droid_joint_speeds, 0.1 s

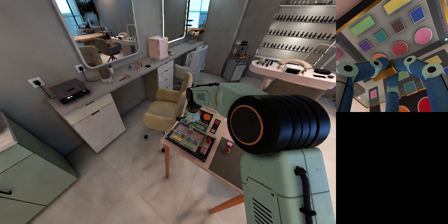R joints -26 35 81 -8 55 18, 528 242 135, 7 -3 -100, 98 21 6, 9, tips 0 -14 145, 9 5 145, -11 7 146. Torso joints 286. Base. Camera 50 235 689, 69 22 -69, 31 -95 0

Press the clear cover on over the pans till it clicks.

[-0.04, 0.60, -0.55, 0.05, 0.34, 0.04, 0.88, 0.000, 0.000, 0.000, 0.000, 0.000, 0.000, 0.000, 0.000, 0.000, 0.000, 0.000, 0.000, 0.00]
